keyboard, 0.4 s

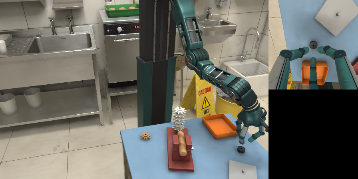R 447 655 707, 0 100 0, -97 0 24, 28, tips 0 -22 153, 20 11 153, -20 11 152. Base. Camera 1591, -1 50 86, 100 2 0

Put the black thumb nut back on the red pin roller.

> f2 w1 z4 thumb 0 -3 0 index 2 1 0 middle -2 1 0
